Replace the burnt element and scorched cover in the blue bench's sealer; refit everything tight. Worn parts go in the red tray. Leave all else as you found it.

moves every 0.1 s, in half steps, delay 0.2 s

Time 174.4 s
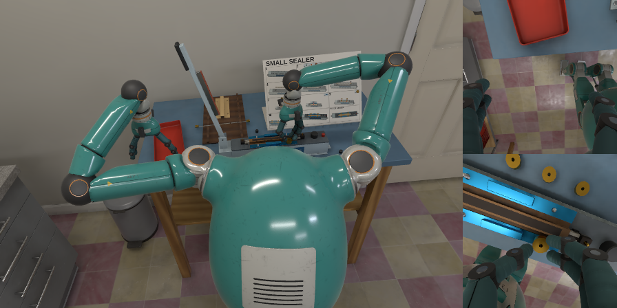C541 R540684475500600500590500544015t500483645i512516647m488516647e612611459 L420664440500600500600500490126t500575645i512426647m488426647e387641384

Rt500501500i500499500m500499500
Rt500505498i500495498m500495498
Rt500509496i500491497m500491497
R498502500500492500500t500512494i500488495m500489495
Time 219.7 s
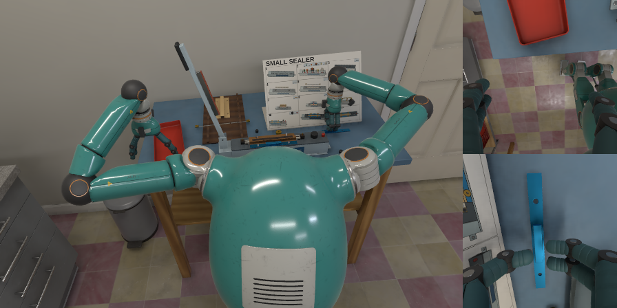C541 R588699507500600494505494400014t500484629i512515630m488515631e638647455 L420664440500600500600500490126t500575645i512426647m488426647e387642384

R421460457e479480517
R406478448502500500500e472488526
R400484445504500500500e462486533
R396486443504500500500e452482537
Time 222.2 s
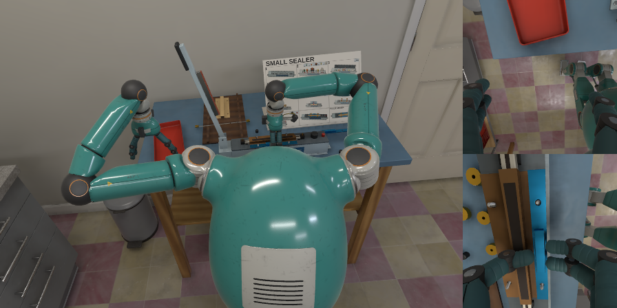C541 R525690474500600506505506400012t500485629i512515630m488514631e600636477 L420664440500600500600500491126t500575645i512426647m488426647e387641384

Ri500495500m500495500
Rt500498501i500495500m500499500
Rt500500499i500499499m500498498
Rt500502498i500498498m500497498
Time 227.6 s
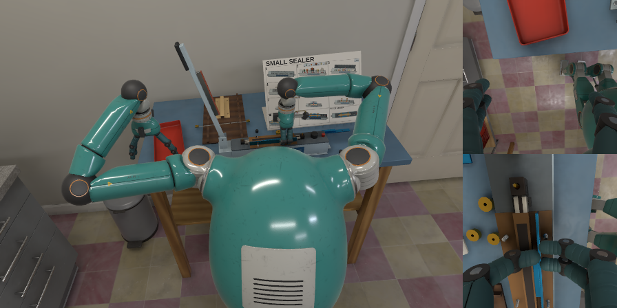C541 R535689477500600506504506400000t500492628i512507630m488507631e610637474 L420664440500600500600500490126t500575645i512426647m488426647e387642384

R500480500
R500478500
R500478500
R500482500
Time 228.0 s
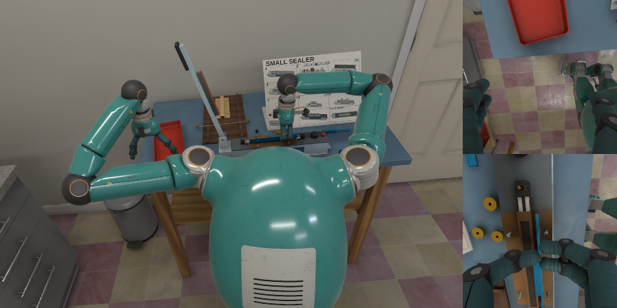C541 R535685477500600506504506400000t500492628i512507630m488507631e610635473 L420664440500600500600500490126t500575645i512426647m488426647e387642384

R500490500
R500496500
hold
hold
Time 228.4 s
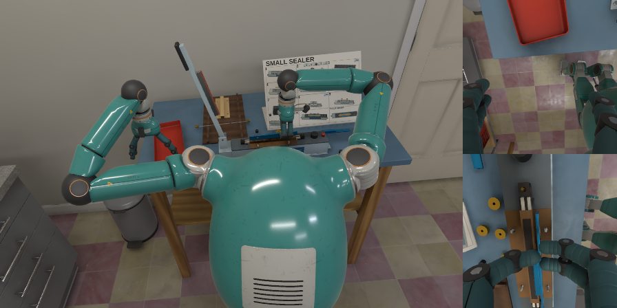C541 R535682477500600506504506400000t500492628i512507630m488507631e610633472 L420664440500600500600500490126t500575645i512426647m488426647e387642384

R518488503502498502500
R545478509
R577482515504500502500
R604492521e592506440
R618498522506500500500e601508423
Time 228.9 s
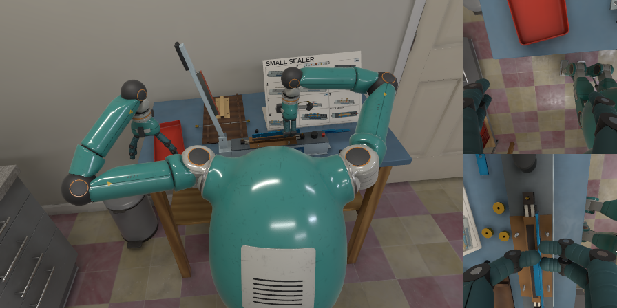C541 R539680478499600507505507400000t500492628i512507630m488507630e614633470 L420664440500600500600500490126t500575645i512426647m488426647e387642384

R620498524506500502500e593512416
R618500524506500502500e584514410
R620500524506500500500e574512407
R618500524506500500500e562506406
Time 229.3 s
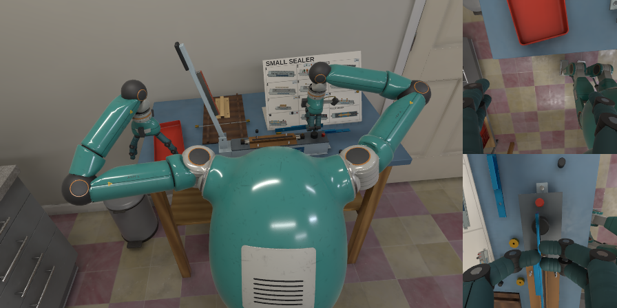C541 R563678483498599511505511401000t500492628i512507630m488507630e635635454 L420664440500600500600500490126t500575645i512426647m488426647e387642384

R618500524506500502500
R620500524506500502500
R618500524508500499500
R616504524508500499500
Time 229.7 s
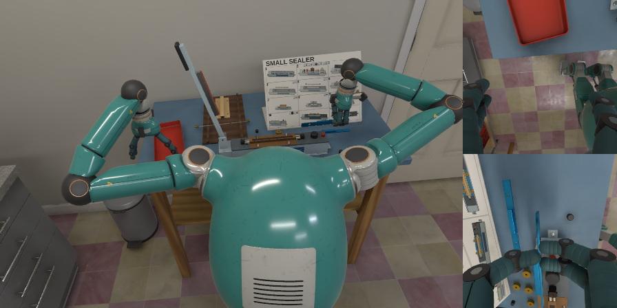C541 R589679488497599514505514401000t500492628i512507630m488507630e649637433 L420664440500600500600500490126t500575645i512426647m488426647e387642384

R608512523506500500500
R585538518504500500500
R557564514504500500500
R531586508
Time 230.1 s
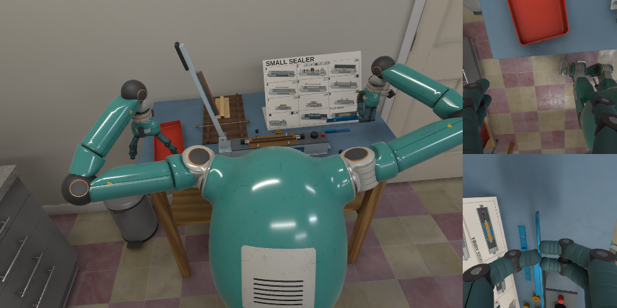C541 R614680493496598518505519402000t500492628i512507630m488507630e653636418 L420664440500600500600500490126t500575645i512426647m488426647e387642384

R510594503
R500574500t500505498m500494496
R500546500
R500528500
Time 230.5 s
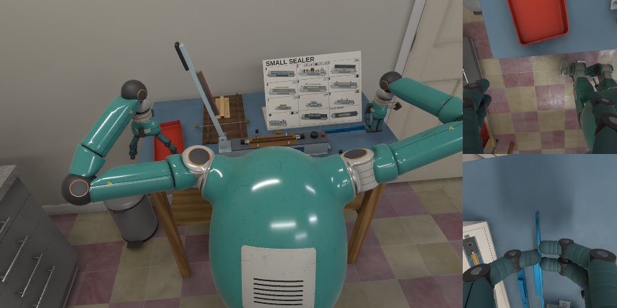C541 R622697495496598520505520402000t500492628i512507630m488507630e654638414 L420664440500600500600500491126t500575645i512426647m488426647e387642384

R500520498
R500510500
R500506498i500497499m500497499
R500508496498500498500t500502499i500499500m500499500
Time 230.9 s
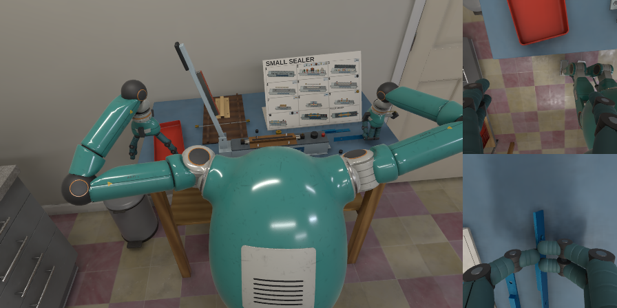C541 R622704495496598520505520402000t500491630i512505629m488505629e655639414 L420664440500600500600500490126t500575645i512426647m488426647e387641384

R499510490494500498500t500499500i500501500m500501500
R501510488490500499500t500498500i500503500m500503500
R501512488488500499500t500497500i500504500m500504500
R501510488488500499500t500495501i500505500m500505500
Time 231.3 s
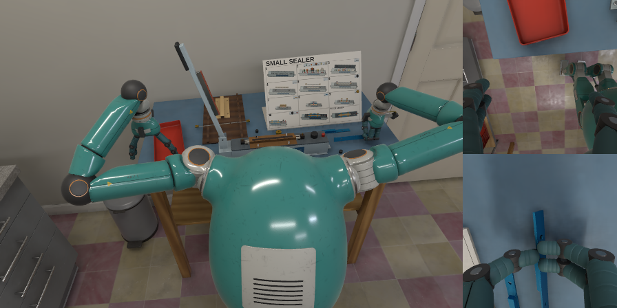C541 R622705494497598519505520402000t500491629i512505629m488505629e655639414 L420664440500600500600500490126t500575645i512426647m488426647e387641384

R499506488488500499500t500490501i500510501m500511501
R499500490492500499500t500492500
R499498492494500498500t500496500m500506502
R500490494494500498500i500503501
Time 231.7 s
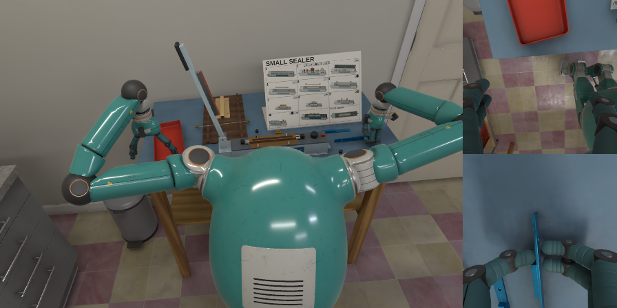C541 R623706491498599511505511401009t500485630i512511629m488511629e655640416 L420664440500600500600500490126t500575645i512426647m488426647e387642384

R500480498494500498500m500501501
R500462504492500499500
R499450508492500499500
R498462506494500500500
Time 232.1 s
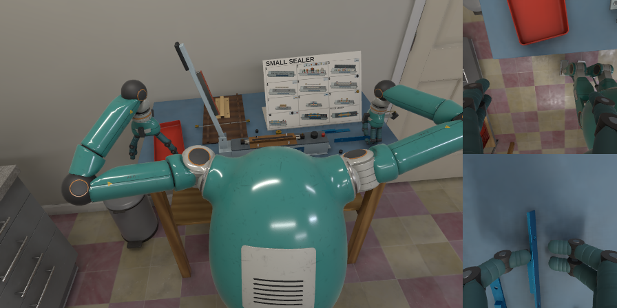C541 R623704490499600506505506400020t500481630i512518630m488518631e654640418 L420664440500600500600500490126t500575645i512426647m488426647e387641384

hold
hold
hold
R500504502492500499500t500502500i500499500m500499500e495498516
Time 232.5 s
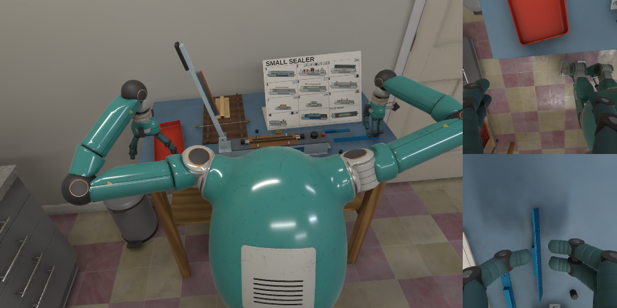C541 R623697491499600502505502400020t500481630i512518631m488518631e654640421 L420664440500600500600500490126t500575645i512426647m488426647e387641384

R500508506484500499500t500504498i500498499m500497499
R503512508476500498500t500501500i500499500m500499500
R503518508472500498500t500502499i500498499m500498499
R503518508478500497500t500499500i500499500m500499500
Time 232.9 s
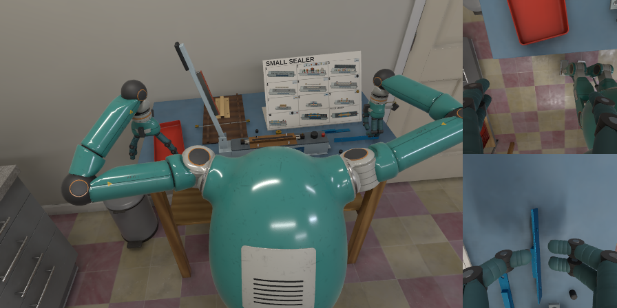C541 R623698491500600496505496400017t500482629i512517630m488517631e653641424 L420664440500600500600500491126t500575645i512426647m488426647e387642384

R502516504486500499500t500502499i500498499m500498499
R502516502t500504499i500497499m500496499
R500516500t500500501i500500501m500500501
R500516500t500501500i500498500m500499500
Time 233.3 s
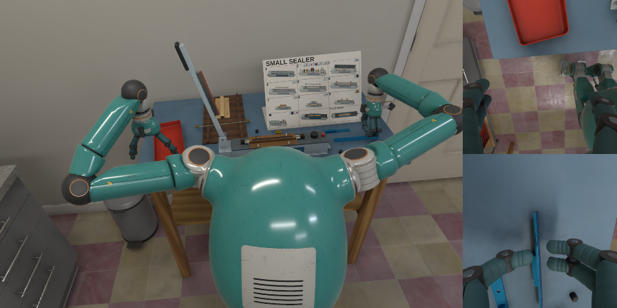C541 R623701492501598480505480402015t500483629i512516630m488515630e650644434 L420664440500600500600500490126t500575645i512426647m488426647e387642384

R500516500t500499501i500500501m500501501
hold
hold
Rt500504500i500496500m500496500
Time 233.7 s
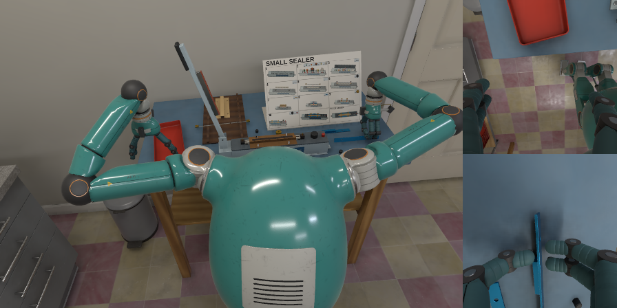C541 R623705492501598480505480402012t500485629i512514630m488514630e650645434 L420664440500600500600500490126t500575645i512426647m488426647e387642384

Rt500505500i500495500m500495500
Ri500495500m500495500
Rt500504500i500495500m500495500
Rt500503500i500495500m500495500
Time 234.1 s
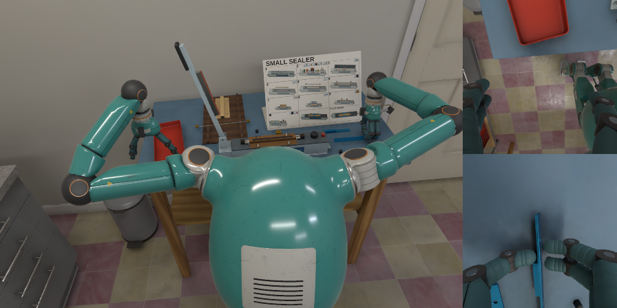C541 R623705492501598480505480402006t500488629i512511631m488512631e650645434 L420664440500600500600500490126t500575645i512426647m488426647e387642384

Rt500503500i500495500m500495500
Rt500500499i500499499m500499499
Rt500502498i500499498m500499498
Rt500504496i500497497m500497497
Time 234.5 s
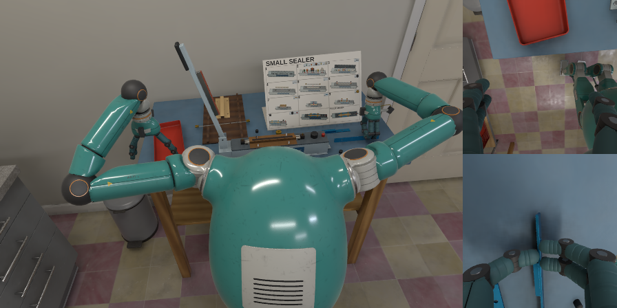C541 R623705492501598480505480402000t500491630i512507631m488507631e650645434 L420664440500600500600500490126t500575645i512426647m488426647e387642384

Rm500497498
Rt500505497i500496498m500496498
Rt500504499
hold
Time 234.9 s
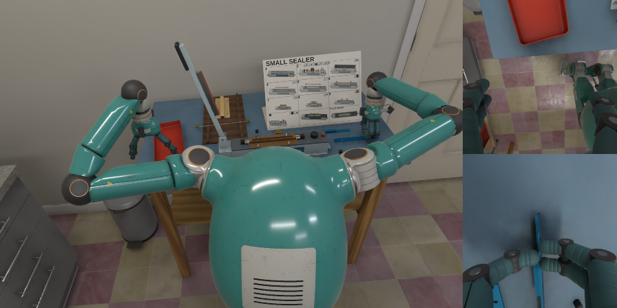C541 R623705492501598480505480402000t500491628i512507630m488507630e650645434 L420664440500600500600500490126t500575645i512426647m488426647e387642384

R500498500506500502500
R500496500514502505500
R502496500522502505500
R502496502528500504500
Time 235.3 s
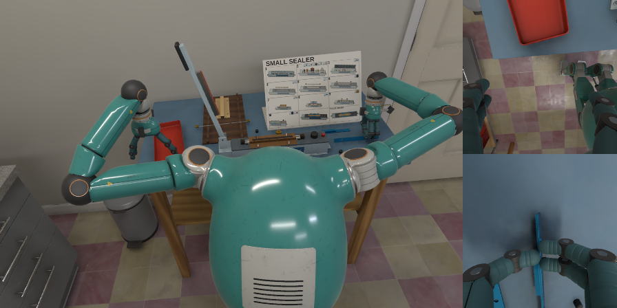C541 R623705492500598481505481402000t500492628i512507630m488507630e651645433 L420664440500600500600500490126t500575645i512426647m488426647e387642384

R500498502532500502500
R498498502532500502500t500505497i500496498m500496498
R500500504532500502500
R500500504532500502500
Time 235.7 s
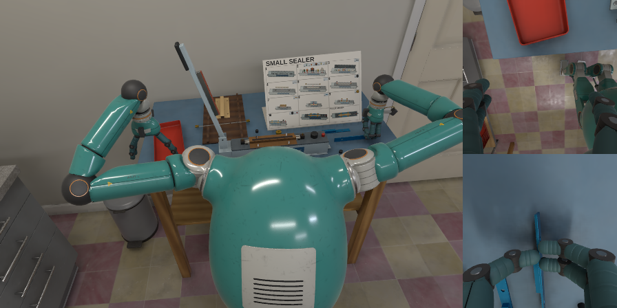C541 R623704493497600501505501400000t500491629i512506630m488506630e653642423 L420664440500600500600500490126t500575645i512426647m488426647e387642384

R502500502532500502500
R502502502532500502500
R502504500526500500500
R500504500520500501500
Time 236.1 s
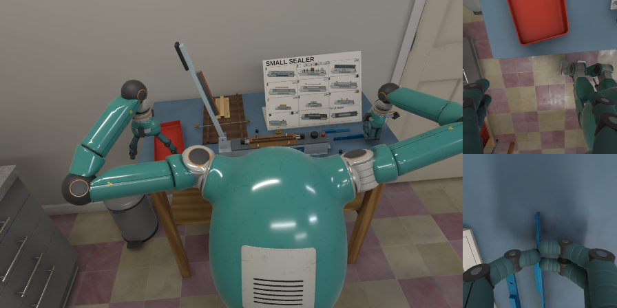C541 R623704494496597525505525403000t500491629i512506630m488506630e655638411 L420664440500600500600500491126t500575645i512426647m488426647e387642384

R500504500512500501500
R500504500
hold
hold
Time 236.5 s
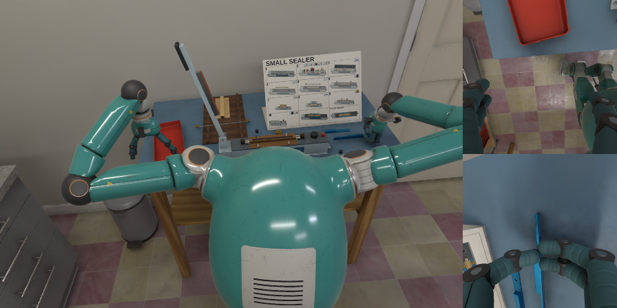C541 R623705495495592540505540409000t500491629i512506630m488506630e654635403 L420664440500600500600500490126t500575645i512426647m488426647e387642384

R500504498498500500500
R500504496i500497499m500497499
R500504496496500500500
R500506496494500500500
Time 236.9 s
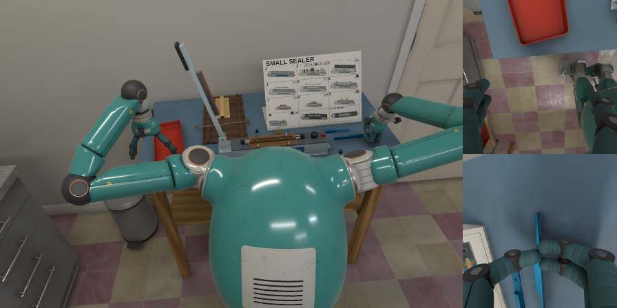C541 R623705495495591540505540409000t500491629i512506630m488506630e654634403 L420664440500600500600500490126t500575645i512426647m488426647e387642384

R500506496494500500500
R500506496494500500500
hold
Rt500504497
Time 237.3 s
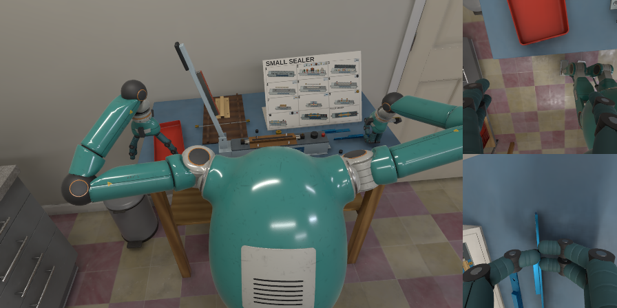C541 R623705494495592538505538408000t500491629i512506630m488506630e654635403 L420664440500600500600500490126t500575645i512426647m488426647e387642384

hold
hold
R500500500492500499500t500503499i500497499m500497499
R500498498484500499500t500501500i500499499m500499499
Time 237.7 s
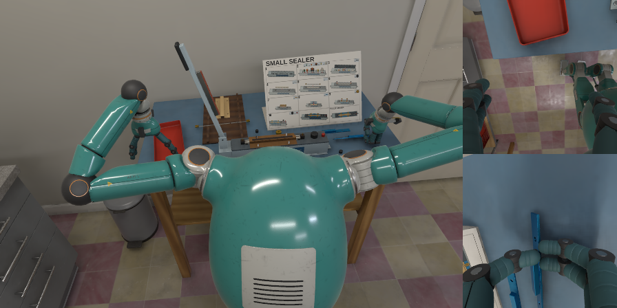C541 R623705493495593536505537407000t500492628i512507631m488506631e654635404 L420664440500600500600500490126t500575645i512426647m488426647e387642384

R500498496478500499500t500498501i500501500m500501500
R500498494478500499500t500496501i500502500m500502500
R500498496480500499500t500495501i500504500m500504500
R500496496480500499500t500491501i500509500m500510500
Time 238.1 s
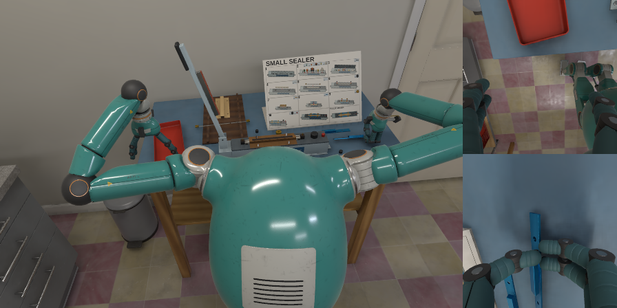C541 R623705493496596527505527404000t500493628i512507631m488507631e655637408 L420664440500600500600500490126t500575645i512426647m488426647e387642384

R500494498480500499500m500509499
R500486500482498499500
R498466500482498499500
R498452500482500499500m500501500
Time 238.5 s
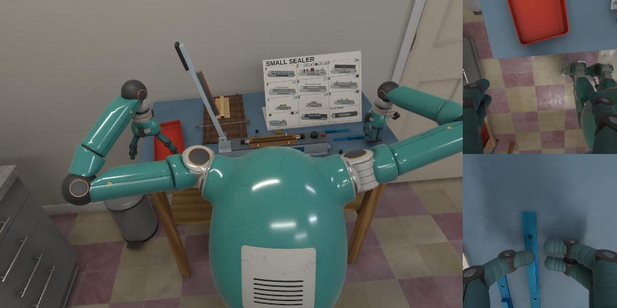C541 R623705491496599512505512401013t500484629i512514631m488514631e655640415 L420664440500600500600500490126t500575645i512426647m488426647e387642384

R498466500
R500490500496500498500i500501499
hold
R500500500500500500500
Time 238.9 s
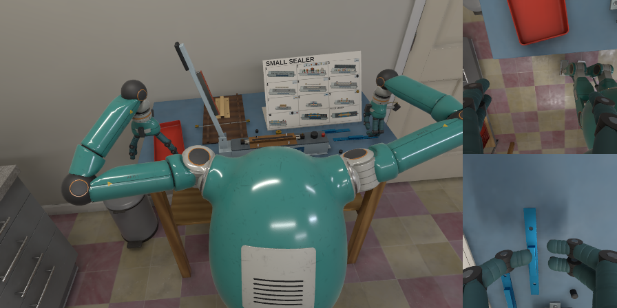C541 R623697491497600501505501400017t500482629i512516631m488517630e654641421 L420664440500600500600500490126t500575645i512426647m488426647e387642384

R498496500
R490476499
R476456498t500496500i500504500m500504500
R443454494e492492523
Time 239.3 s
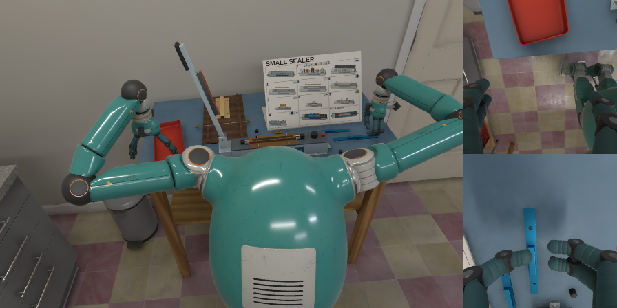C541 R623697491497600500505500400018t500482629i512517630m488517630e654641422 L420664440500600500600500490126t500575645i512426647m488426647e387642384

R409466490e486492537
R389480487
R381488486498500498500
R379492486
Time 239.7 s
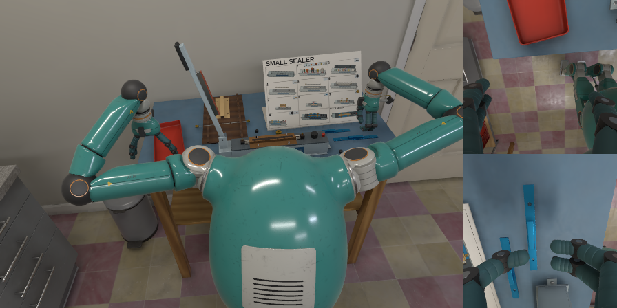C541 R611688490498600501505501400025t500479629i512520630m488520631e652639426 L420664440500600500600500490126t500575645i512426647m488426647e387642384

R381494488e459500579
R381492488e449496582
R379492486498500500500e442496584
R379492486e428492585
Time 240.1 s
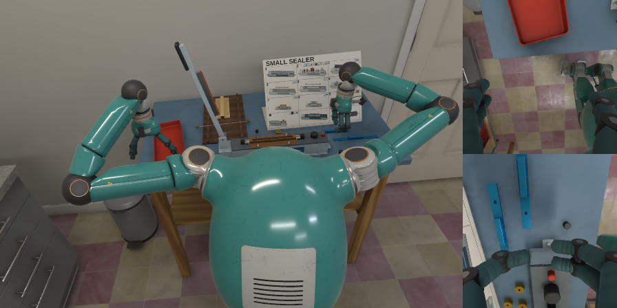C541 R589686488499600500505500400025t500478629i512521630m488521631e645640442 L420664440500600500600500491126t500575645i512426647m488426647e387642384

R381494486
R381492488500500500500
R381492488
R381492488500500500500e396482559
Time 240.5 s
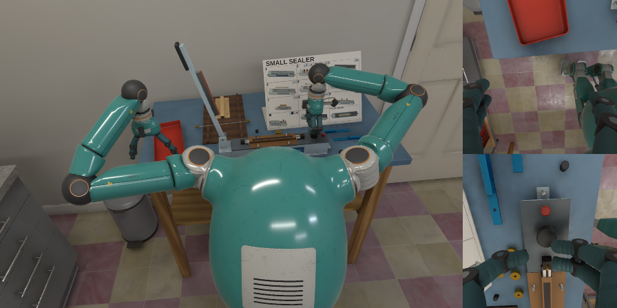C541 R559684485499600500505500400025t500478629i512521630m488521631e630639461 L420664440500600500600500490126t500575645i512426647m488426647e387642384

R387492488e397482547
R407494488500500500500e416484532
R433496492
R466496496
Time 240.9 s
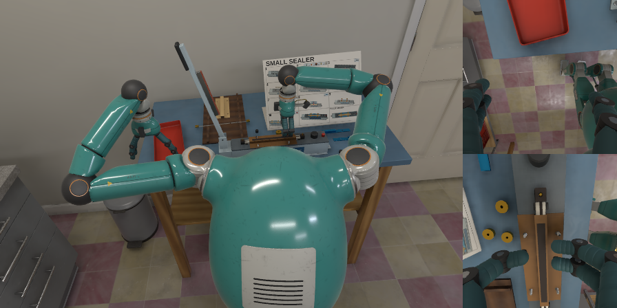C541 R534682482500600500505500400025t500478629i512521630m488521631e608635474 L420664440500600500600500490126t500575645i512426647m488426647e387642384

R490500499
hold
hold
R500520500
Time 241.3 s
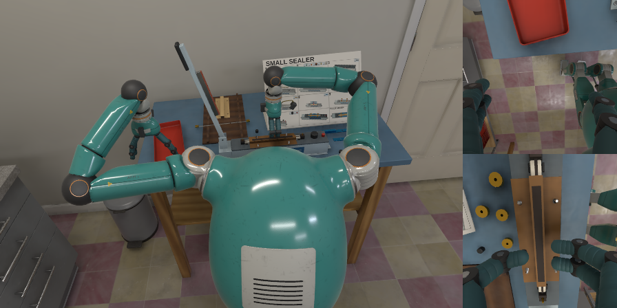C541 R524682481500600500505500400025t500478629i512521630m488521631e599634477 L420664440500600500600500490126t500575645i512426647m488426647e387642384

R498538500
R498538502
R500526502
R500518500
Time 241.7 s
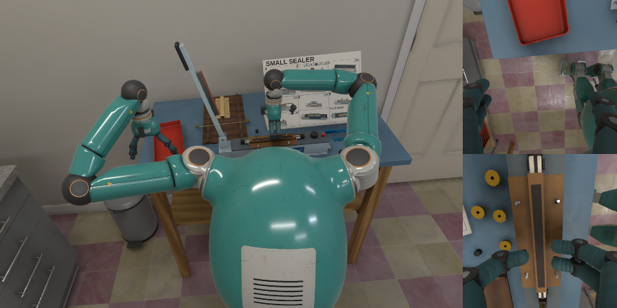C541 R524686481500600500505500400025t500478629i512521630m488521631e599636478 L420664440500600500600500490126t500575645i512426647m488426647e387642384

R500514500
R500514500
R500514500
R500510500
